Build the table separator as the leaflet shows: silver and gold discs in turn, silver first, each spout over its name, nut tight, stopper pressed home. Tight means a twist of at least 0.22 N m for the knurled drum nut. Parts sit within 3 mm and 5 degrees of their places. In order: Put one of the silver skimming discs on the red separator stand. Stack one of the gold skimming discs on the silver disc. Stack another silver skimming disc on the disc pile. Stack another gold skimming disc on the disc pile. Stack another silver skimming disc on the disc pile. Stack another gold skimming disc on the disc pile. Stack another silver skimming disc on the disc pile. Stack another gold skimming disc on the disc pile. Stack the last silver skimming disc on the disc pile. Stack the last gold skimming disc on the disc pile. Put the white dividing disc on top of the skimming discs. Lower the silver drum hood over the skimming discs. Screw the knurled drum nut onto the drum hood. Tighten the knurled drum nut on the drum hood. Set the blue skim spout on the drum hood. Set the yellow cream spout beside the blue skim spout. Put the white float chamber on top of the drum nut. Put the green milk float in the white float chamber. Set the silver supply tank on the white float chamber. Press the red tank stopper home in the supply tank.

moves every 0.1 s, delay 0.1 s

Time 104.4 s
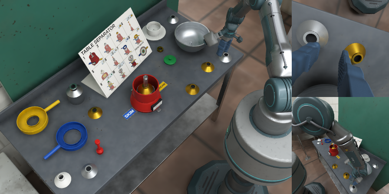C555 R599840562485598485431479431040e611702512

R514505508
hold
R500498499
hold
R500500499
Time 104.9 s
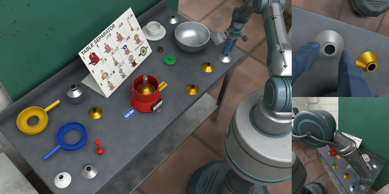C555 R606843566485598485432479430040e616707514

R500507499501501500500
R500513498
R501513498
R501509499
R502504500
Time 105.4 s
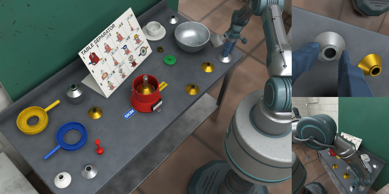C555 R606848566485598485431479431040e616711515

R503501501
hold
hold
R500498499
hold
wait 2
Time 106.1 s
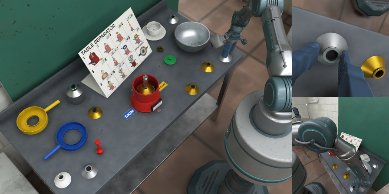C555 R607849567485598486431479431040e616713515

R500498498
hold
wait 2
R501498498500492499500
R502499497500484499500
R502499498500487500500
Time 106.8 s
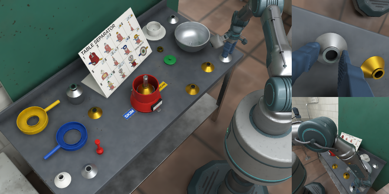C555 R607849567486598485434480428040e616713515

R502499500
hold
hold
hold
R500500498500502500495
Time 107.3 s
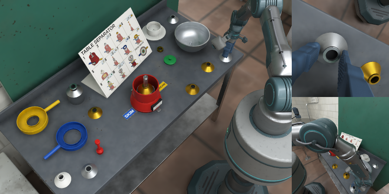C555 R608849567488598483443479421040e616714516

R500501498500504500500
R501501499
hold
R500500499500501500494
hold
